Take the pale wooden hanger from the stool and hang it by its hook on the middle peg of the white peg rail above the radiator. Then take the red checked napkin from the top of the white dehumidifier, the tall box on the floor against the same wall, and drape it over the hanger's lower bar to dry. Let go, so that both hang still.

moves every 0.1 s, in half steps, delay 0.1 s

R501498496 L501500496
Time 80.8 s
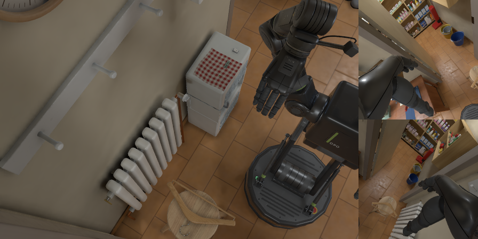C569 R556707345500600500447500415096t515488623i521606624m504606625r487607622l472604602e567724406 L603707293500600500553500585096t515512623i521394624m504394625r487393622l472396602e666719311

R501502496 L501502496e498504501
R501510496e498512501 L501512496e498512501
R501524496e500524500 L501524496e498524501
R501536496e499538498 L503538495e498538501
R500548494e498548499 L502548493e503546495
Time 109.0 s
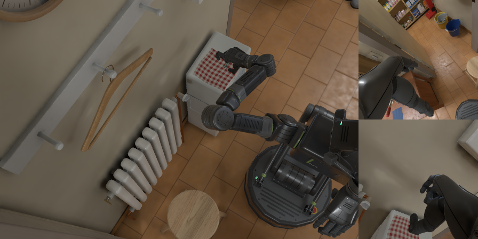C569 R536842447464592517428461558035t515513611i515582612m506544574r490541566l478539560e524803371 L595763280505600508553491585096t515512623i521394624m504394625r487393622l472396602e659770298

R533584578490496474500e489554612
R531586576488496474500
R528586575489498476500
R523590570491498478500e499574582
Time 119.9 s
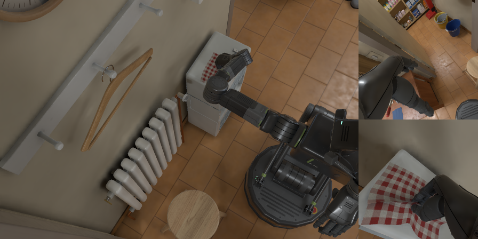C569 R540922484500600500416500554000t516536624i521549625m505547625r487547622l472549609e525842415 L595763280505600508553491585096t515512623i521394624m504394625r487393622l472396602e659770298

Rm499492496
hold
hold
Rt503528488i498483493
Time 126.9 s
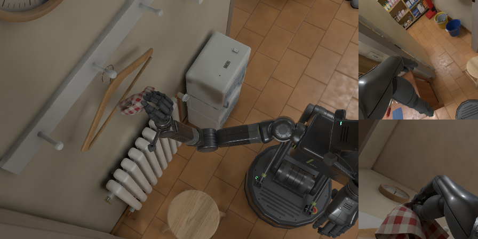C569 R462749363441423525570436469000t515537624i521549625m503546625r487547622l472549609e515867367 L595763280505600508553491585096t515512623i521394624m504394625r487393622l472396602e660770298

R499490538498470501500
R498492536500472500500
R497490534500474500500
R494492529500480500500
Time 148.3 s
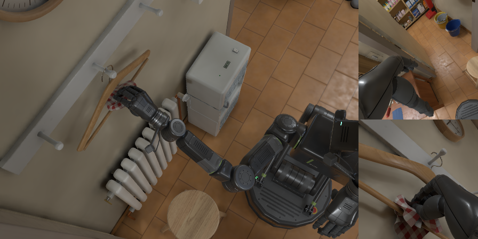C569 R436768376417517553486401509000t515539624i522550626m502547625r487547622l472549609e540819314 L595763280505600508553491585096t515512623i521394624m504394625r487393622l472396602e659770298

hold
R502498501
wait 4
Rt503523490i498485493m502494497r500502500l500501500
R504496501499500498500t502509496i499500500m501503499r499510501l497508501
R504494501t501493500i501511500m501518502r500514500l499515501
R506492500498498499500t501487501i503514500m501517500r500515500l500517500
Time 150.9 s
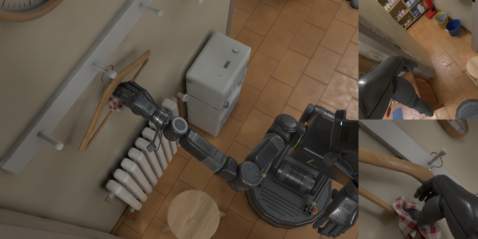C569 R438766375418523552481403512028t515525625i521567625m504568625r487568622l472570609e545811315 L595763280505600508553491585096t515512623i521394624m504394625r487393622l472396602e659770298

Rt500496500
Rt500496500
Rt500497500
hold
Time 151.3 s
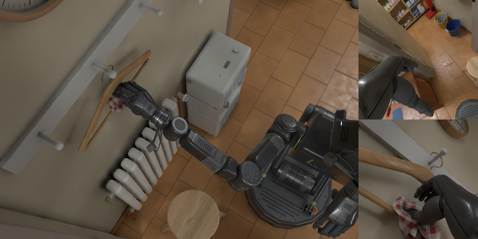C569 R438766375418523552481403512027t515525624i521567625m504568625r487568622l472570609e545811315 L595763280505600508553491585096t515512623i521394624m504394625r487393622l472396602e659770298

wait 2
Rt500497500
Rt500498500
hold
R504494501
hold
R506492500
R506494498499498498500t500499500
R508492498
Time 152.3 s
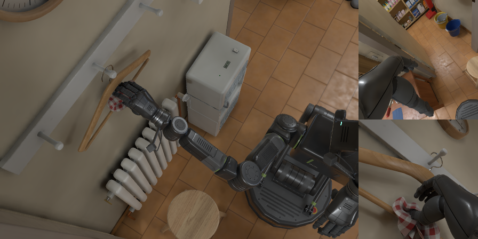C569 R438766375418523552481403512027t515525624i521567625m504568625r487568622l472570609e545811315 L595763280505600508553491585096t515512623i521394624m504394625r487393622l472396602e659770298

R510492497498500499500
R512494497497500497500t501500500
R512496497t500501500
R512498497499500496500t500502500
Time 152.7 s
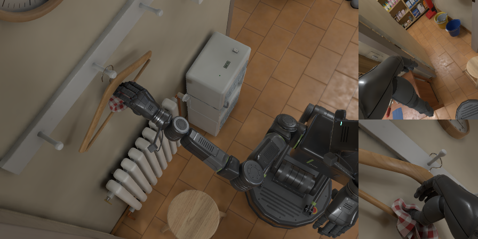C569 R439765375418525551479403513028t515524624i521567625m504568625r487568622l472570609e547808315 L595763280505600508553491585096t515512623i521394624m504394625r487393622l472396602e659770298

R510498497
R510498497497500497500
hold
R508496500
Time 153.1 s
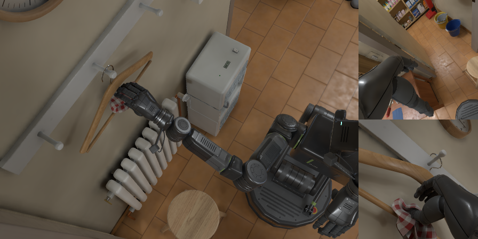C569 R440765374418527551477404514026t515526624i521567625m504568625r487568622l472570609e549806314 L595763280505600508553491585096t515512623i521394624m504394625r487393622l472396602e659770298

R508498500499500498500
R508498498
R508496498
hold
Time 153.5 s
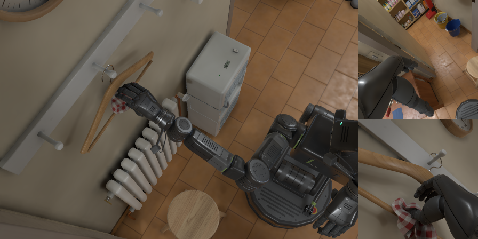C569 R441766373419529550476404515026t515527624i521567625m504568625r487568622l472570609e551804314 L595763280505600508553491585096t515512623i521394624m504394625r487393622l472396602e659770298

hold
hold
hold
hold
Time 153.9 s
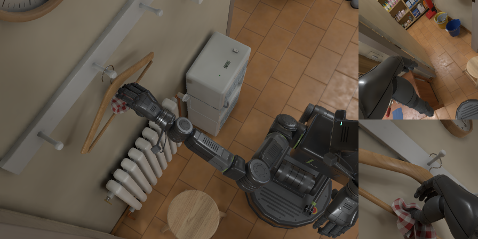C569 R441765373419529550475404515026t515527624i521567625m504568625r487568622l472570609e551804314 L595763280505600508553491585096t515512623i521394624m504394625r487393622l472396602e659770298

hold
R504496501498500499500
R502496501496502495500
R502496501493502490500
R503496503491502484500
R505494503489500482500
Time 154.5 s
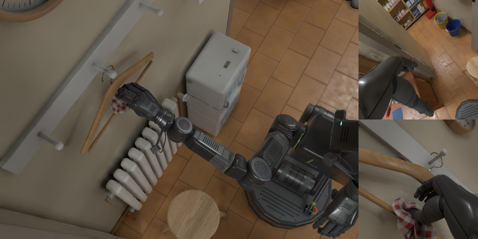C569 R441766373420533551472405518026t515527624i521567625m504568625r487568622l472570609e553801315 L595763280505600508553491585096t515512623i521394624m504394625r487393622l472396602e659770298

R506494500489500482500
R509494495490500486500
R509494495492500488500
R509496495495500491500
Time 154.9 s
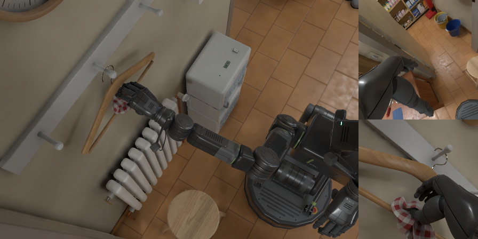C569 R441766373425545548462411525026t515527624i521567625m504568625r487568622l472570609e558791321 L595763280505600508553491585096t515512623i521394624m504394625r487393622l472396602e659770298

R508496498496500493500
hold
hold
R504498501
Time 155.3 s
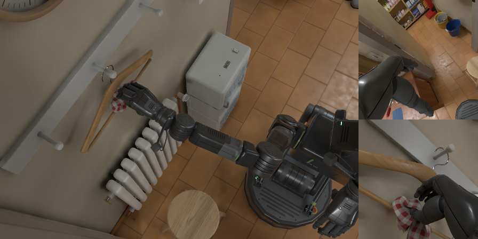C569 R442766372427550547458413527026t515527624i521567625m504568625r487568622l472570609e560787324 L595763280505600508553491585096t515512623i521394624m504394625r487393622l472396602e659770298

hold
hold
hold
R506498500
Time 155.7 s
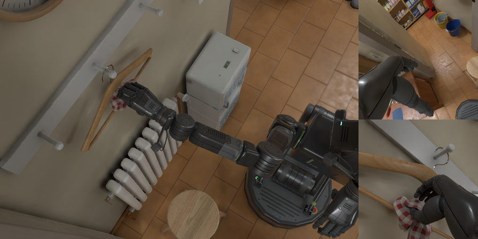C569 R442766372427550547458413527026t515527624i521567625m504568625r487568622l472570609e560787324 L595763280505600508553491585096t515512623i521394624m504394625r487393622l472396602e659770298

R508498500499500498500
R510498497
R510498497498498499500
R511500495498498499500
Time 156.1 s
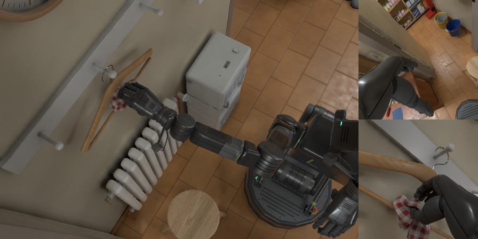C569 R443766372428551547457414527026t515527624i521567625m504568625r487568622l472570609e561786324 L595763280505600508553491585096t515512623i521394624m504394625r487393622l472396602e659770298

R515502494
R518502491499500498500
R524502489
R527502486502500501500
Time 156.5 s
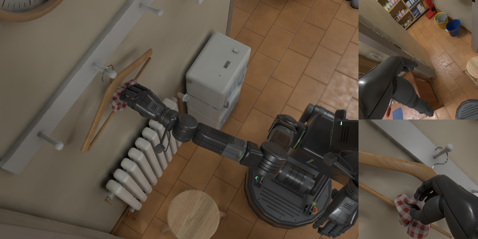C569 R445767371428552545456415528026t515527624i521567625m504568625r487568622l472570609e564786323 L595763280505600508553491585096t515512623i521394624m504394625r487393622l472396602e659770298

R531502485504500505500
R530504483504500505500
R530502483504500505500
R527502486
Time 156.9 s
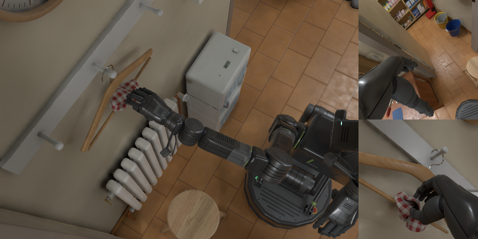C569 R449768368427550546458413527026t515527624i521567625m504568625r487568622l472570609e568788318 L595763280505600508553491585096t515512623i521394624m504394625r487393622l472396602e659770298

R522502491501500504500
R515500495
R508500498501500502500
hold
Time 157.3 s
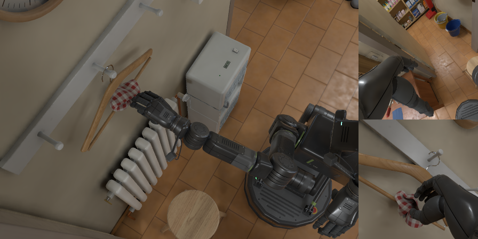C569 R454769365425547547460412525026t515527624i521567625m504568625r487568622l472570609e571790314 L595763280505600508553491585096t515512623i521394624m504394625r487393622l472396602e659770298

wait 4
R504496501
hold
hold
R504496499
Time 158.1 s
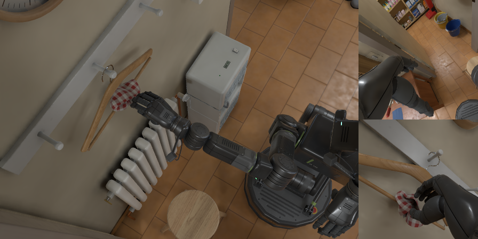C569 R454769365425547547460412525026t515527624i521567625m504568625r487568622l472570609e571790314 L595763280505600508553491585096t515512623i521394624m504394625r487393622l472396602e659770298

Re494510493
Re489514491
Re488518489
Re489516491
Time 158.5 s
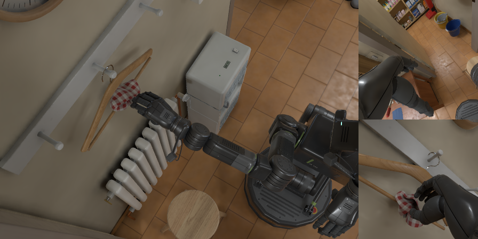C569 R454769365425547547460412525026t515527624i521567625m504568625r487568622l472570609e570792313 L595763280505600508553491585096t515512623i521394624m504394625r487393622l472396602e659770298

Re486518489
hold
Re486518489
R505496503e484524488
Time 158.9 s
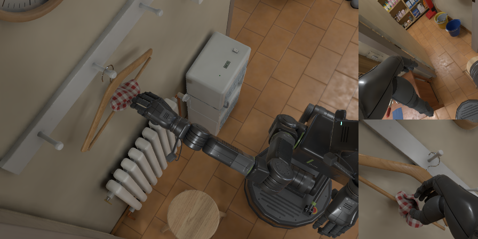C569 R453769365425547547460412525026t515527624i521567625m504568625r487568622l472570609e568795311 L595763280505600508553491585096t515512623i521394624m504394625r487393622l472396602e659770298

Re482526489
R504498501t500497500i500503500m500503500r500503500l500503500e485522490
R510498499501502502500t500491500i500509500m500508500r500509500l500508500
R522500498503504503500t500486500i500514500m500513500r500511500l501510500
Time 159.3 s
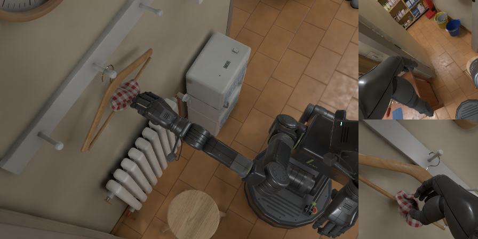C569 R454769365425547547460412525029t515525624i521568625m504569625r487569622l472572609e566799309 L595763280505600508553491585096t515512623i521394624m504394625r487393622l472396602e659770298

R539506491507506508500t500483500i500517500m500515500r501512500l500516500
R554508486508510512500t500482500i500517500m500516500r501515500l500517498
R565514481510514514500t500482500i500514501m500518500r500516500l500516496
R573516481511516516500t500483499i500516500m500519500r500518499l500513494
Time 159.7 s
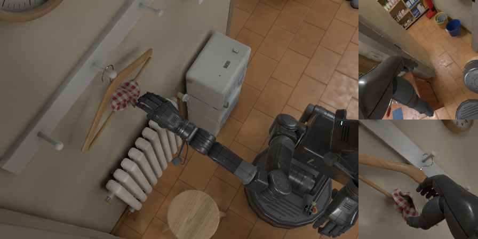C569 R461770363425541552466409523069t515505625i521589625m504588626r488587622l472592608e568805304 L595763280505600508553491585096t515512623i521394624m504394625r487393622l472396602e660769298

R578518481513516517500t500486498i500512499m500515499r500515500l500508496e515610452
R580518483513516517500r500509500l499507497e509616460
R574516482513516515500i500504499r500506500l499506497e500618471
R564514483510514512500m500501500e495606483
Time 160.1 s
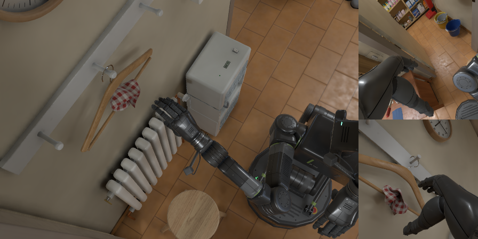C569 R475774360427528563478404518096t515489623i521603625m504605625r488604622l472601604e572824295 L595763280505600508553491585096t515512623i521394624m504394625r487393622l472396602e659770298

R547508490507510510500e490582493
R532506495504506507500e491556496
R516500499503504503500e492528500
R508500500
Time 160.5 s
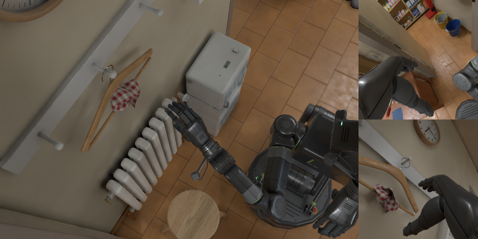C569 R483775358429521568485402515096t515488623i521606624m504606625r488606622l472604602e571840292 L595763280505600508553491585096t515512623i521394624m504394625r487393622l472396602e659770298

hold
hold
hold
hold
hold
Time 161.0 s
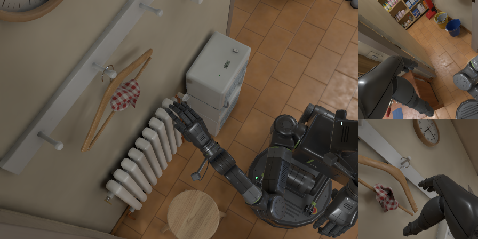C569 R484775358430520568485402514096t515488623i521605624m504606625r488606622l472604602e571842292 L595763280505600508553491585096t515512623i521394624m504394625r487393622l472396602e659769298

hold
hold
hold
hold
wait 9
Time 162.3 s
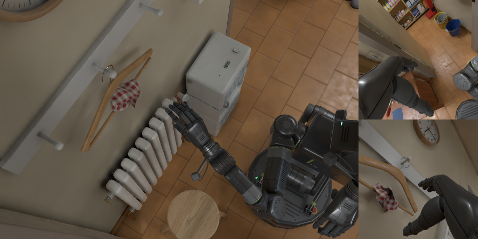C569 R483775358430520568485402514096t515488623i521605624m504606625r488606622l472604602e571842292 L595763280505600508553491585096t515512623i521394624m504394625r487393622l472396602e659770298

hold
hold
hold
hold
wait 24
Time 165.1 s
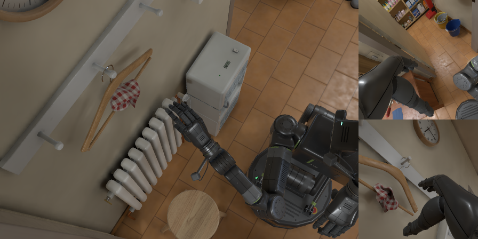C569 R483775358430520568485402514096t515488623i521605624m504606625r488606622l472604602e571842292 L595763280505600508553491585096t515512623i521394624m504394625r487393622l472396602e659770298

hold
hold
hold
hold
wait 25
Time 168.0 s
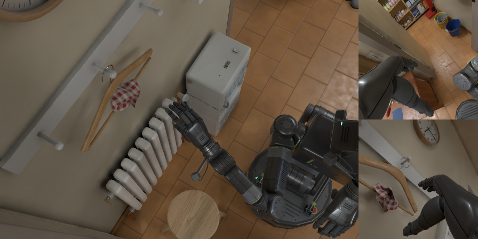C569 R483775358430520568485402514096t515488623i521605624m504606625r488606622l472604602e571842292 L595763280505600508553491585096t515512623i521394624m504394625r487393622l472396602e659770298

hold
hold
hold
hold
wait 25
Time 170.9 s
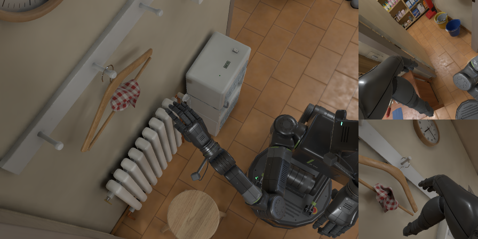C569 R483775358430520568485402514096t515488623i521605624m504606625r488606622l472604602e571842292 L595763280505600508553491585096t515512623i521394624m504394625r487393622l472396602e659770298

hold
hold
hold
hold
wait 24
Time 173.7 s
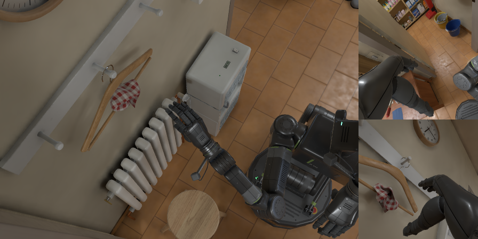C569 R483775358430520568485402514096t515488623i521605624m504606625r488606622l472604602e571842292 L595763280505600508553491585096t515512623i521394624m504394625r487393622l472396602e659770298

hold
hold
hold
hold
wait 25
